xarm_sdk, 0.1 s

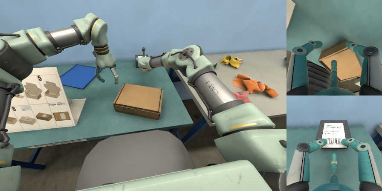R 837 -115 81, 90 -6 -42, -27 -85 -45, 44, tips 0 -30 147, 26 15 147, -26 15 146. L 559 107 149, 0 0 -100, 94 -35 0, 71, tips 0 43 147, 37 -22 147, -37 -22 147. Base. Head -8 48. Camera 106 -11 490, 66 -10 -75, -14 -99 0
right.set_servo_cartesian([836.9, -115.4, 81.0, -133.2, -51.6, -57.2])
right.set_gripper_position(266)
right.move_thumb(0.0, -30.3, 146.9)
right.move_index(26.0, 15.3, 146.7)
right.move_middle(-26.0, 15.2, 146.4)
left.set_servo_cartesian([559.3, 107.0, 148.9, 180.0, 0.0, 69.3])
left.set_gripper_position(422)
left.move_thumb(0.0, 43.2, 146.6)
left.move_index(37.4, -21.6, 146.6)
left.move_middle(-37.3, -22.3, 146.5)
base.move(0.0, 0.0, 0.0)
head.move(-8.3, 48.0)

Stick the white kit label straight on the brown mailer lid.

right.set_servo_cartesian([848.9, -115.5, 79.9, -132.9, -51.7, -57.4])
right.set_gripper_position(265)
right.move_thumb(0.0, -30.6, 147.0)
right.move_index(26.3, 15.5, 146.8)
right.move_middle(-26.3, 14.6, 147.0)
left.set_servo_cartesian([558.9, 106.9, 149.2, 180.0, 0.0, 69.3])
left.set_gripper_position(427)
left.move_thumb(0.0, 42.7, 146.5)
left.move_index(37.1, -21.8, 146.7)
left.move_middle(-37.3, -22.0, 146.5)
base.move(-0.2, -0.1, 0.0)
